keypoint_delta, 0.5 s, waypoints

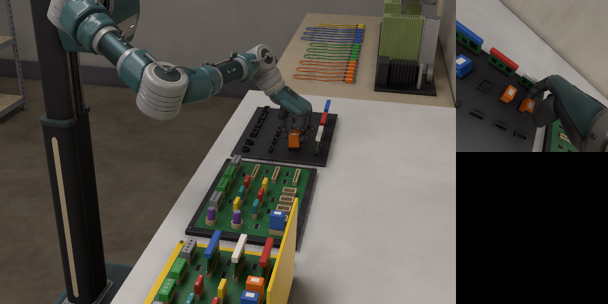R 177 644 1421, 0 100 0, 97 0 -26, 26, tips 15 23 125, 24 63 126, 7 65 126, -10 40 66, -21 39 59. Base. Camera 697, 0 44 90, 100 0 0

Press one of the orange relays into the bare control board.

R496449476516500495482500504t502526493i498487495m499487495r500500495l501502495 B500500500
